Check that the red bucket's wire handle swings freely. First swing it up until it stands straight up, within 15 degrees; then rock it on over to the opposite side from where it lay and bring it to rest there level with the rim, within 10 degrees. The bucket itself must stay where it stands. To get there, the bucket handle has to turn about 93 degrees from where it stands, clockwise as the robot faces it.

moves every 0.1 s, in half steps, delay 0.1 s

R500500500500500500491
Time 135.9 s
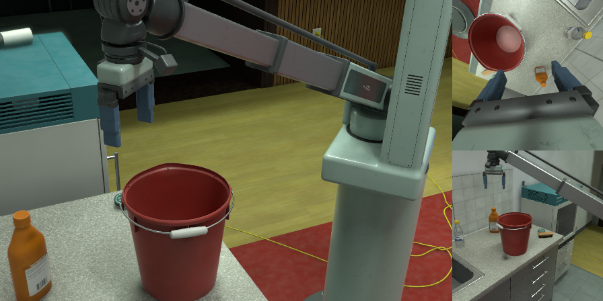C528 R466617476500600500458500409094e481569493

R503502499500496500500
R505504499500488500500
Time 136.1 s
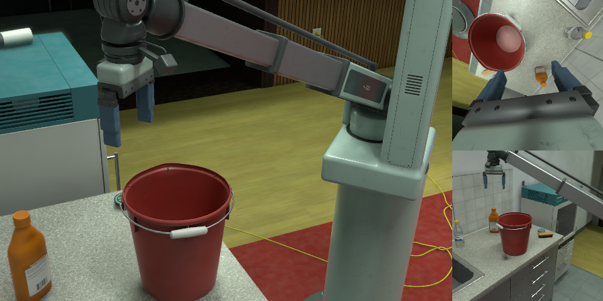C528 R466617476500600500459500409094e481569493

R514506497497478501500
R518510497496466500500
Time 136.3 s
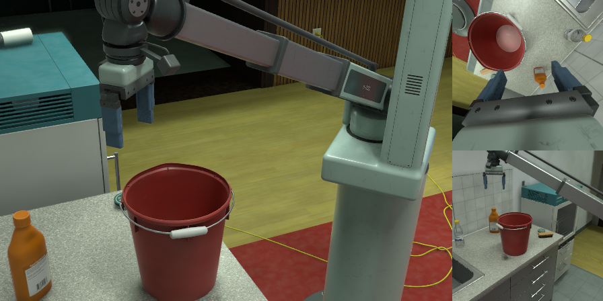C528 R467617476500600500464500407089e481570493

R524514496496456500500
R526516495496448502500
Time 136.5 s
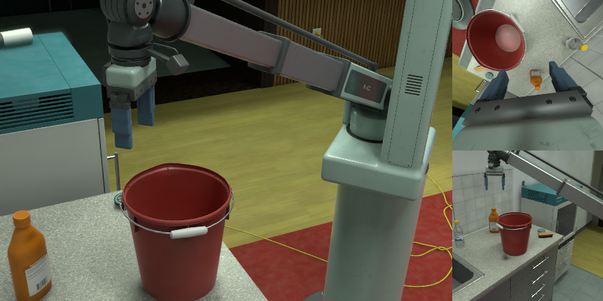C528 R469618475500600498477498403085e483571494

R532518494495442504500
R532520494493440503500
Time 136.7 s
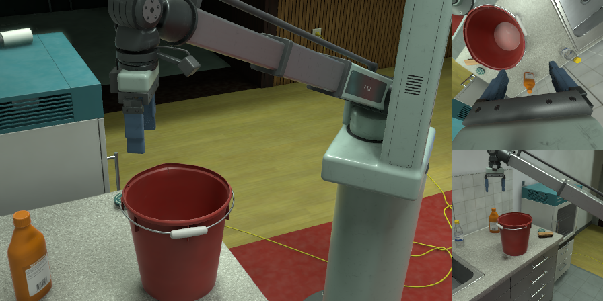C528 R472620475500600497496497400085e486572494

R535522493495436501500
R534522495496436502500
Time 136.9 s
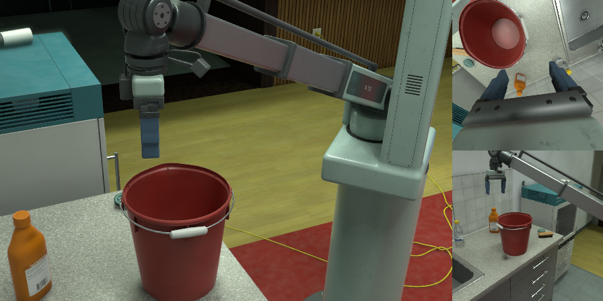C528 R475622474500600494519494402085e489575495

R534524495495434504500
R531526495494434506500
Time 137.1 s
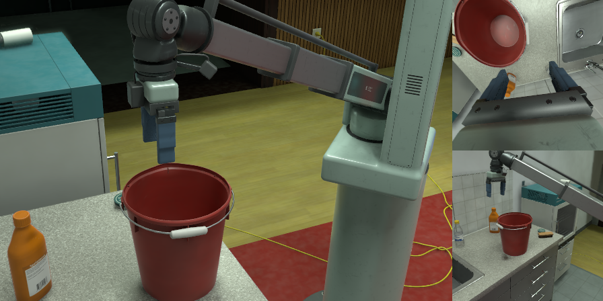C528 R479625473500600493542493409085e493577495

R529528494494436506500
R529528494495436504500
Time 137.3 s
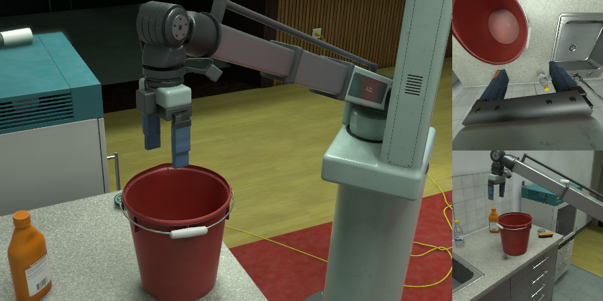C528 R482628473500600490562493422085e496579496

R529530494495436504500
R527532493494434506500
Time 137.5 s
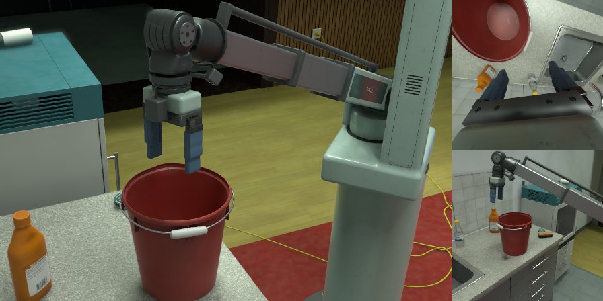C528 R485630472501599489578492439085e498582497

R524534496494436506500
R521534496494436506500
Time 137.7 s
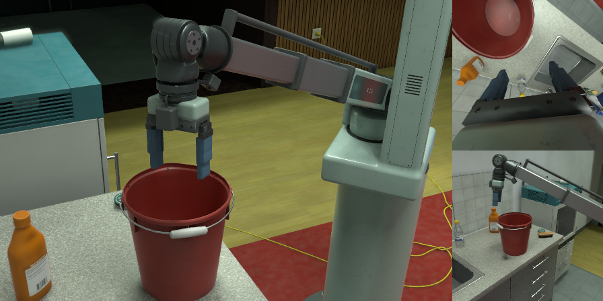C528 R488634472502599487591493459085e501586497

R518534497494440506500
R515534498496444507500
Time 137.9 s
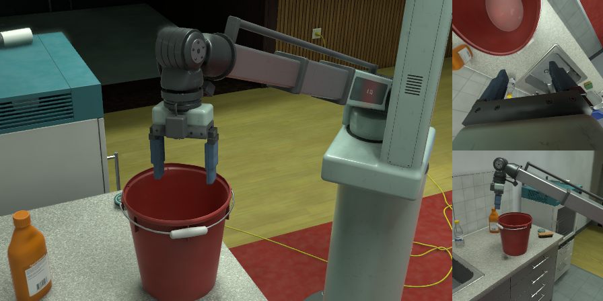C528 R490638471503599485598494481085e502589498

R511532497496450507500
R507528497497456505500
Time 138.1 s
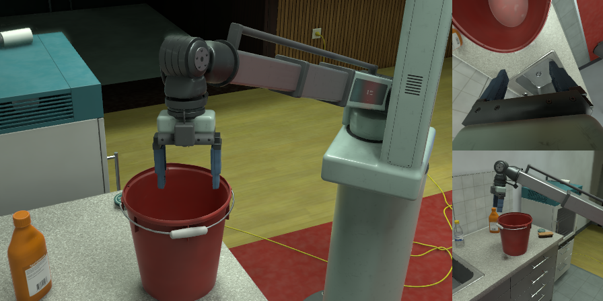C528 R492641471503599485600497500085e504592498

R503522499498466503500
R502516501498476503500
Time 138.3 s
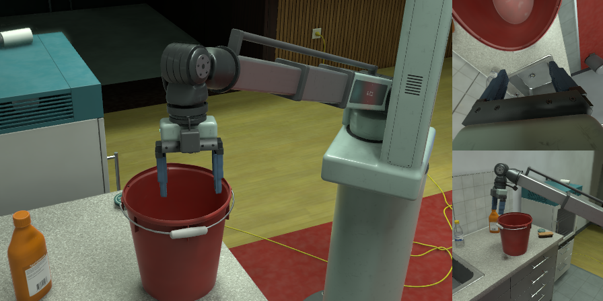C528 R492644471504599484599499515085e504595499

R500508500497486501500
R500504500499490502500
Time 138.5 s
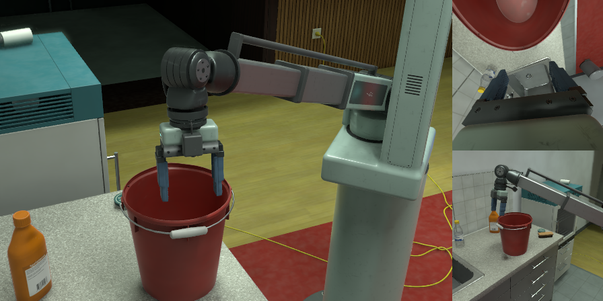C528 R493645471504599483597500523085e504597499

R500502500
hold
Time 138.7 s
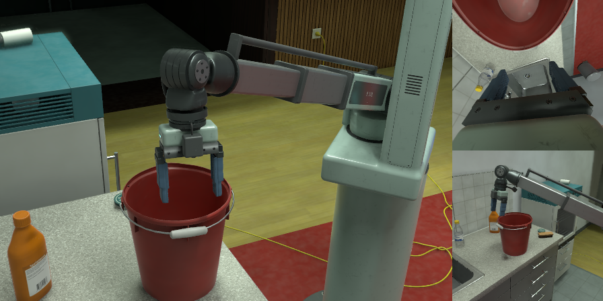C528 R493646471504599483597500526085e504598499

hold
R500502500
R500510500
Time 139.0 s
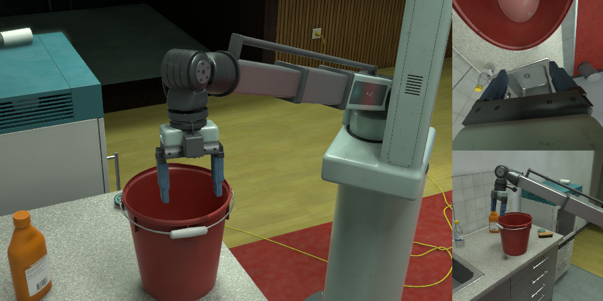C528 R493646471504599483597500526085e504598499

R498518499
R497532501
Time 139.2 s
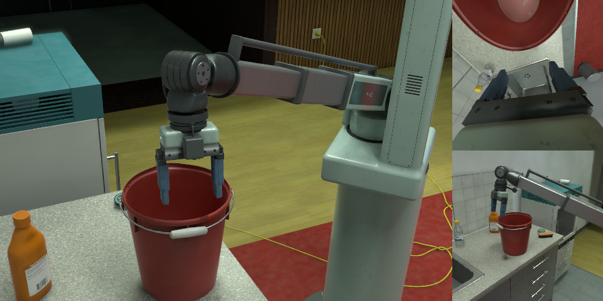C528 R493647471504599483597500526085e504598499

R497542501
R498550499
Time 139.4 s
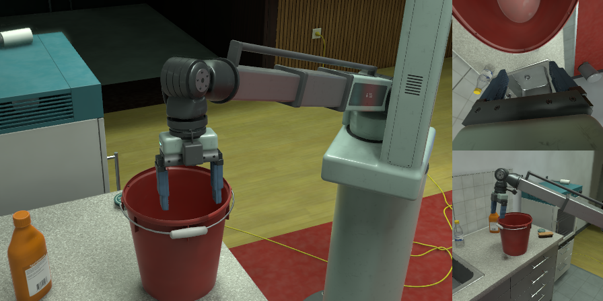C528 R492651471504599483597500526085e504601499

R498552499500498500500
R500554500
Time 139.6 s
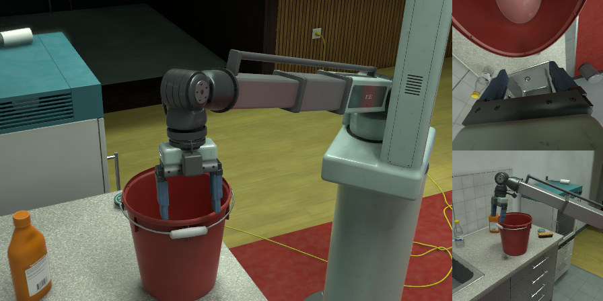C528 R492656471504599483597500526085e504606499

R500550500498500499497
R500538500
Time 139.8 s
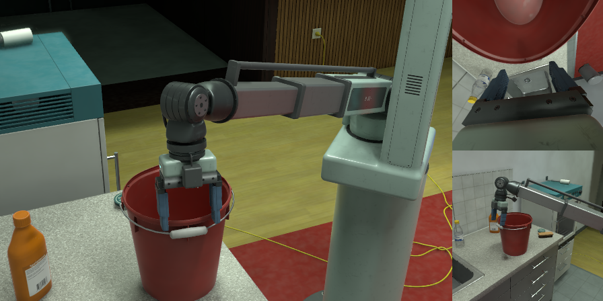C528 R492662471504599483596500526085e504611499

R499528502500500500500
R500516500
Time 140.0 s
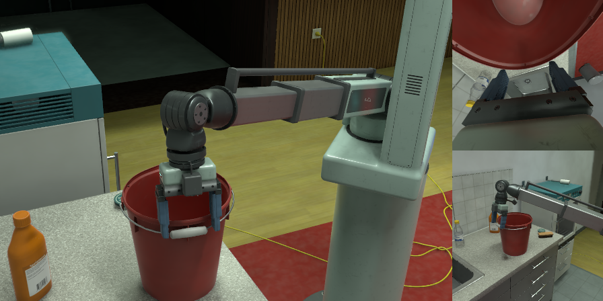C528 R492666471505598483597500526084e504615500

R500508500500500500497
R500504500
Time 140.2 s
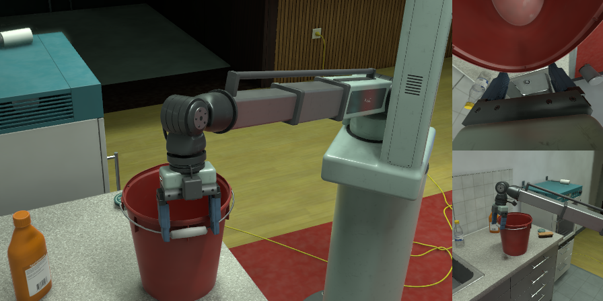C528 R492667471505598483596500526079e504617500

R500502500500500500497
hold
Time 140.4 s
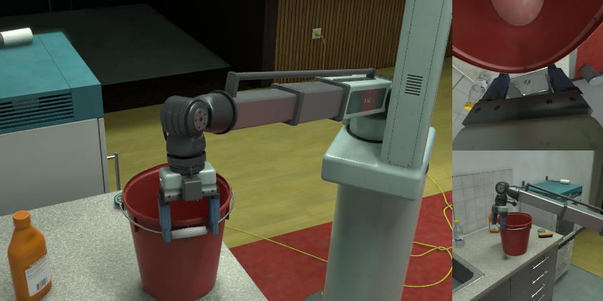C528 R492667471505598483596500526076e504617500

R500500500500500500497
hold
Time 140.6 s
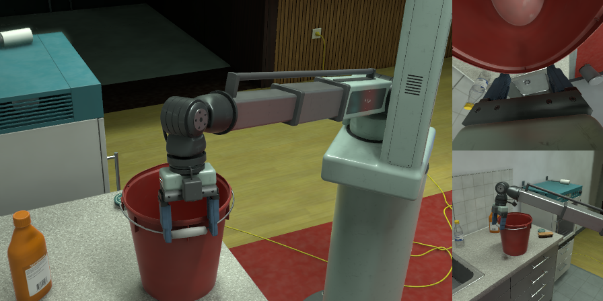C528 R492667471505598483596500526073e504617500

R500498500500500500497
hold
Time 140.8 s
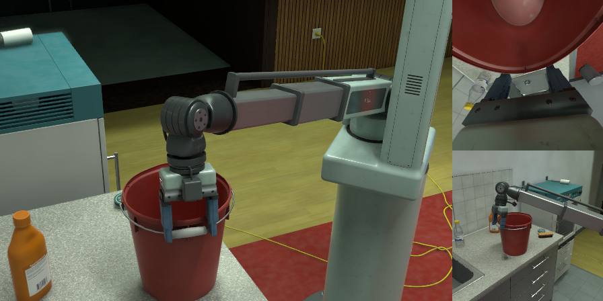C528 R492667471505598483596500526071e504617500

R500500500500500500497
hold
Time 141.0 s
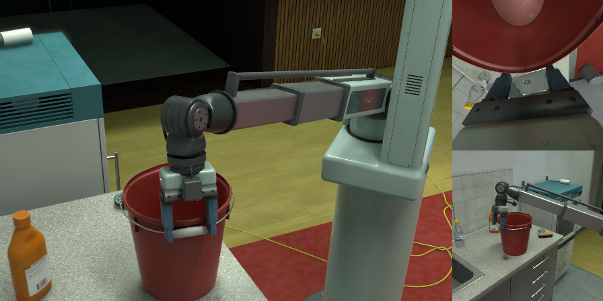C528 R492667471505598483596500526071e504617500

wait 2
R500494500
R500488500
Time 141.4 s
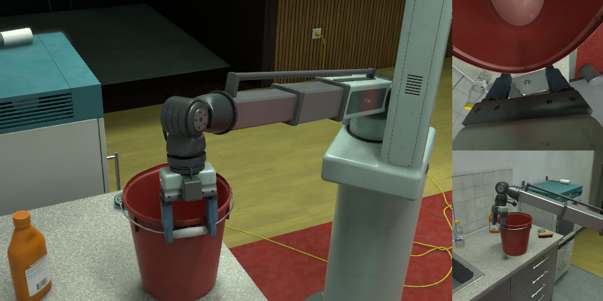C528 R492667471505598483596500526071e504617500

R500480500
R500472500
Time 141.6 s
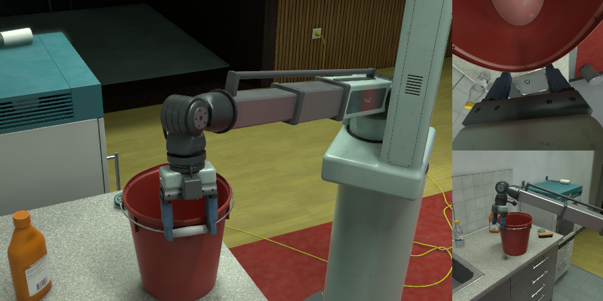C528 R492666471505598483596500526071e504616500

R499460502500500500508
R499454506
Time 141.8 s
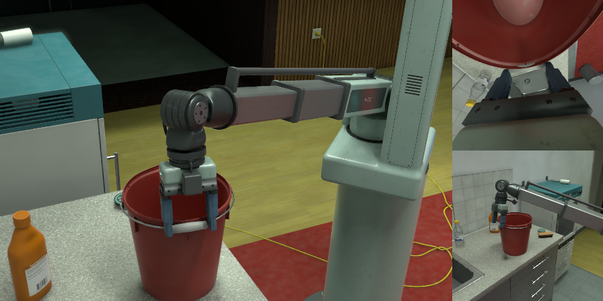C528 R492663471505598483597500526071e504614500

R496448514
R494442522
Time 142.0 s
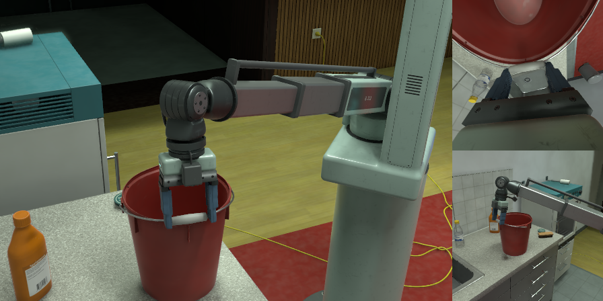C528 R492659471505598483597500526071e504609500

R491442530
R489442538498500499500
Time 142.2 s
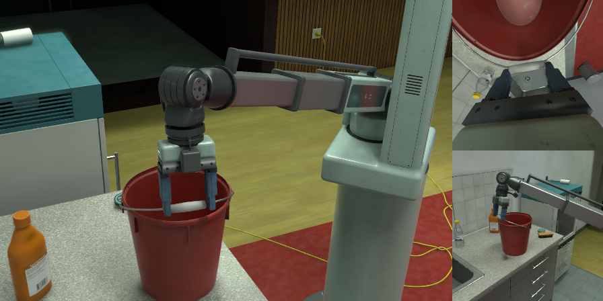C528 R491653473505598483597500526071e503604502

R486448546492500498500
R485454552484500495500
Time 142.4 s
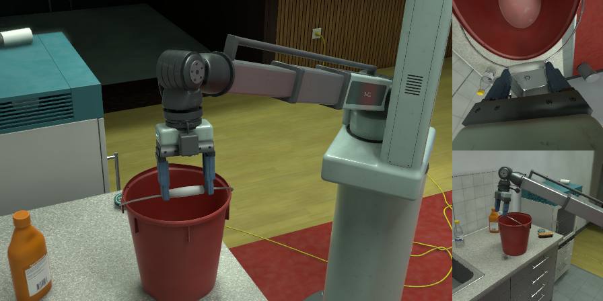C528 R490647477505598482596500526071e502599506

R486460554472500492500
R485468556460500490500
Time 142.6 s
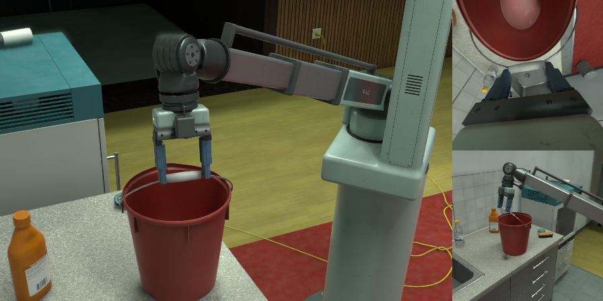C528 R489642482506597477596500526071e500595513

R487476553453500488500
R486482550452500487500
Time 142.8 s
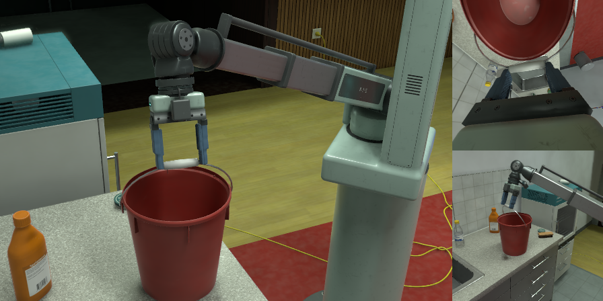C528 R487638488510593464596500526071e497594526

R488490542458500488500
R490494536466500491500
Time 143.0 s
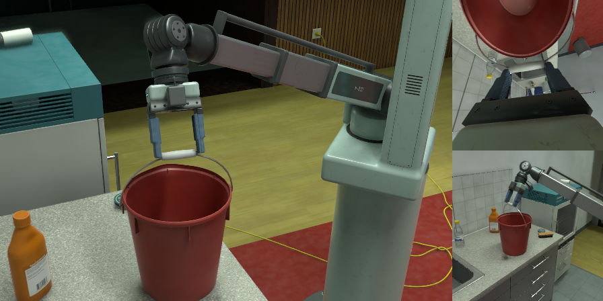C528 R486636493514584448596500526071e495597539

R493498524476500493500
R496500514484500495500
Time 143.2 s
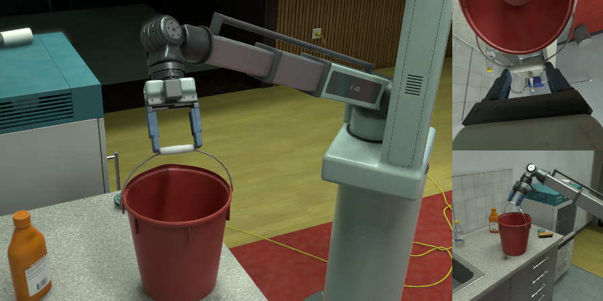C528 R485635497517576437596500526071e493601548

R500500504
hold
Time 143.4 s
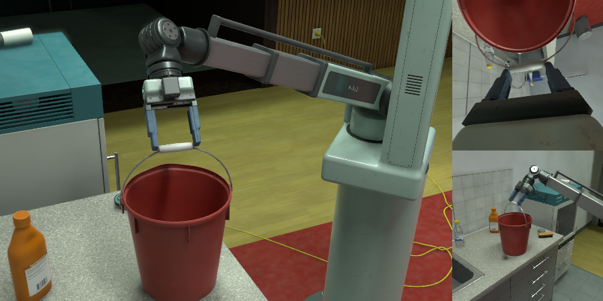C528 R484635499518572433596500526071e492603552

hold
hold
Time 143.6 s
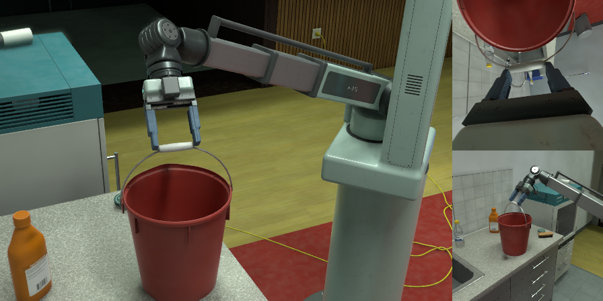C528 R484635499518571432596500526071e492604553

R497500505497500498500
R495500511490500497500
R495500520480500495500
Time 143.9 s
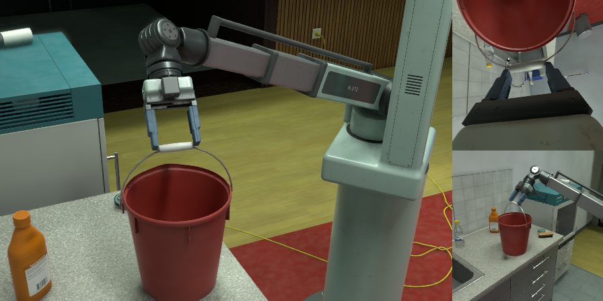C528 R484635499519571432596500526071e492604553

R495500527472500492500
R491504539464500490500
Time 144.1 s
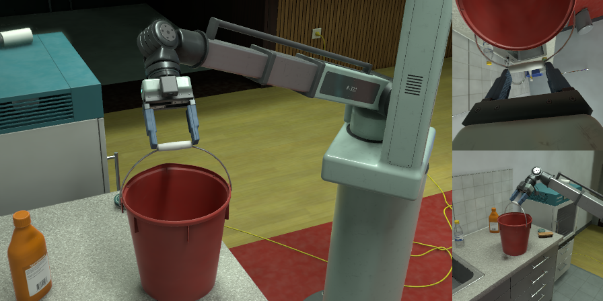C528 R484635501520566427596500526071e491606557

R488508547458500488500
R485516552458500488500
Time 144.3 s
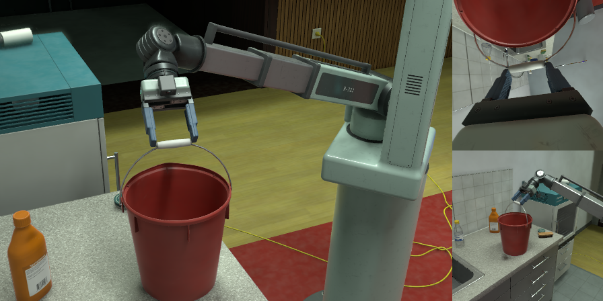C528 R483635505522555420596500526071e489612565

R484524553462500489500
R484534553474500493500
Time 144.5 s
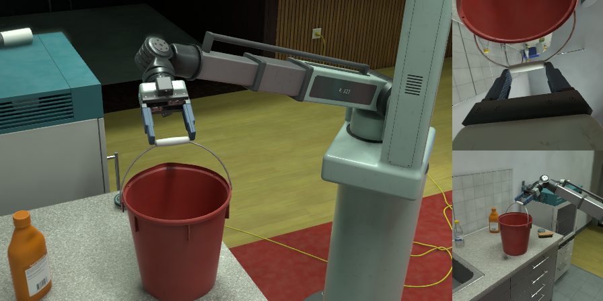C528 R481637511524541412596500526071e488621574

R486542550484500495500
R487548544492500498500
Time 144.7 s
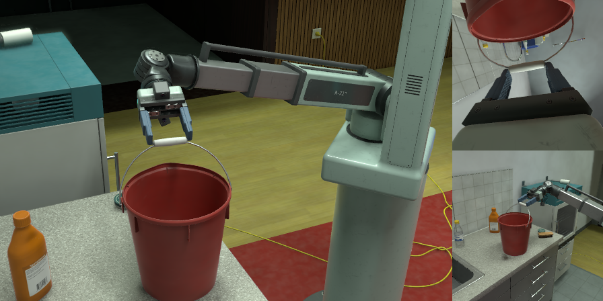C528 R479640516525530408596500526071e486629581

R489554538
R491554530
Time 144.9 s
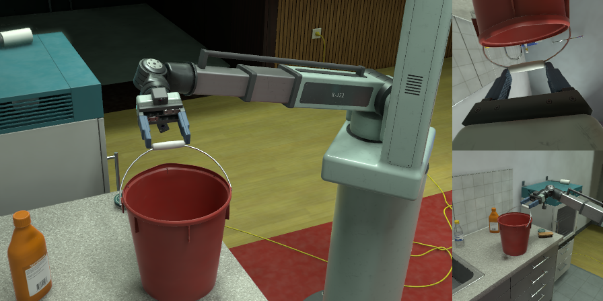C528 R478645521525526407596500526071e485635586

R495556523500500500500
R497552517
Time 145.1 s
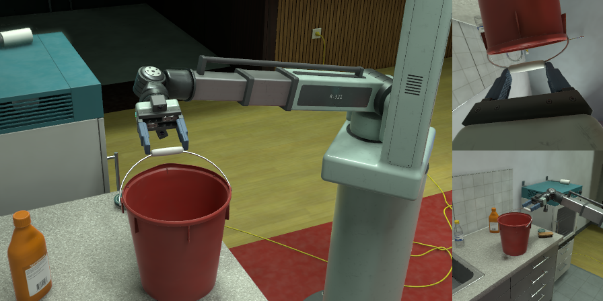C528 R477651525525526407596500526071e484641589

R498548511
R497540505
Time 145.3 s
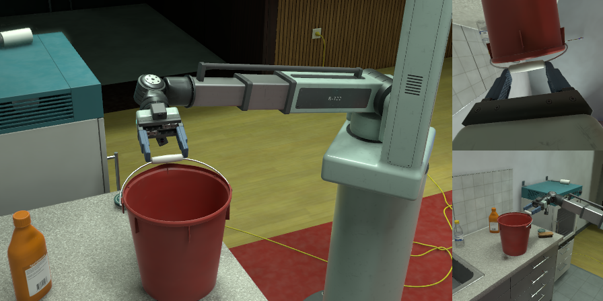C528 R477656526525526407596500526071e484646591

R499534502
R500524500
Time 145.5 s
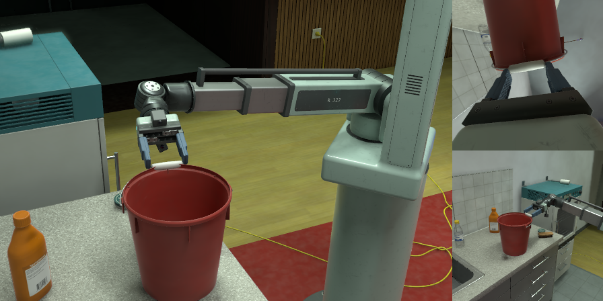C528 R477661527525526407596500526071e484649591

R501514498
hold
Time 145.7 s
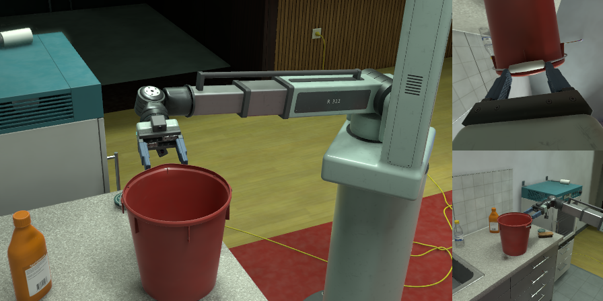C528 R477664527525526407596500526071e484652592

hold
hold
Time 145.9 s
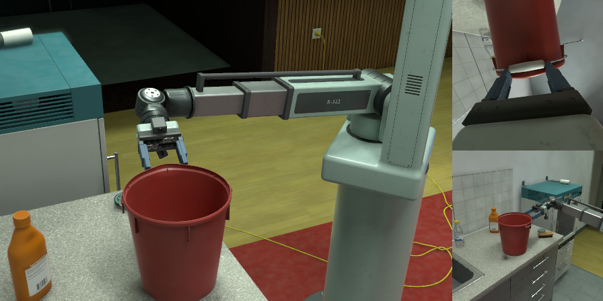C528 R477664527525526407596500526071e484652591

R500500500500500500510
R500500500500500500507
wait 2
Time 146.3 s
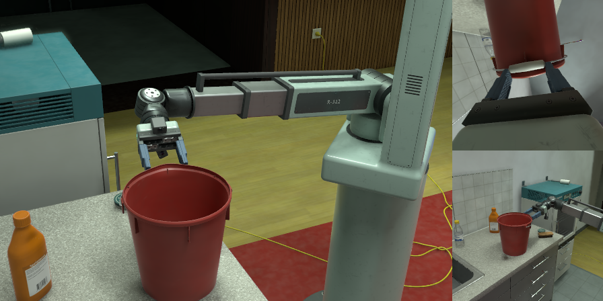C528 R477664527525526407596500526071e484652591

hold
hold
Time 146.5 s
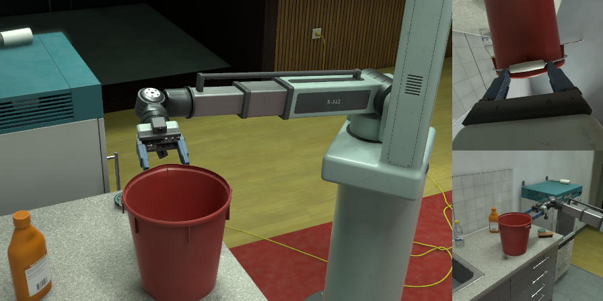C528 R477664527525526407596500526078e484652591

R499496506
R495486516
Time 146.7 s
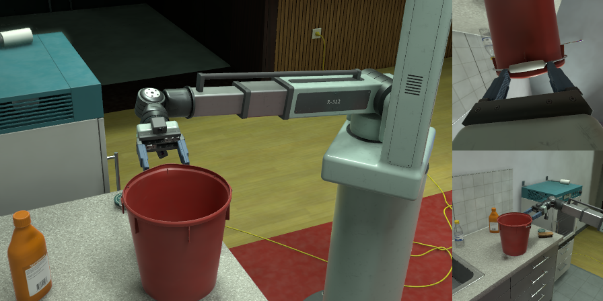C528 R477664527525526407596500526078e484652591

R492474528504500500500
R490464536514500504500
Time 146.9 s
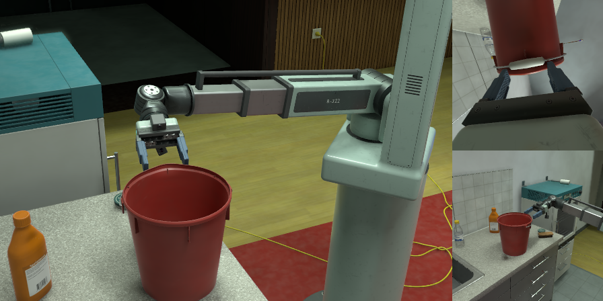C528 R476662529525526407596500526078e484651593

R487458544522500506516
R486458546526500507500
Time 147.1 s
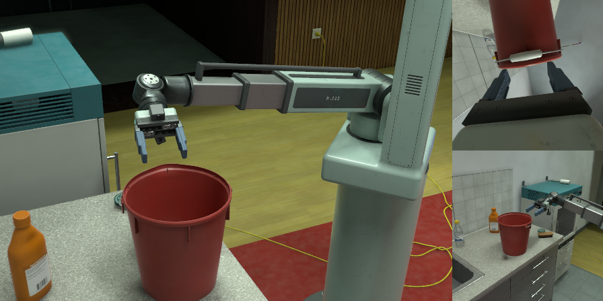C528 R475658533525533409596500526078e483646595

R488462542525500508500
R492470533519500507500
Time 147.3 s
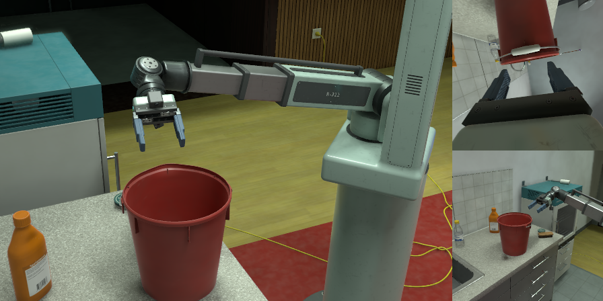C528 R473654538524542412597500526082e482638598

R494480522514500504500
R496488514
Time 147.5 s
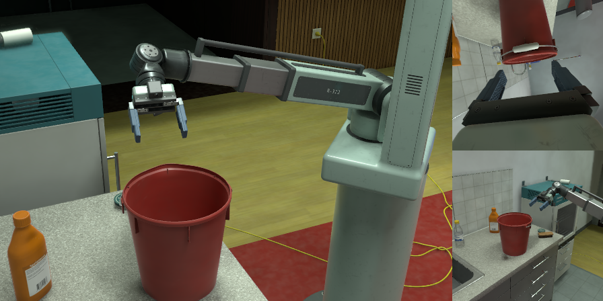C528 R473651541523548415597500526094e482631599

R499494506504500500500
R499498502
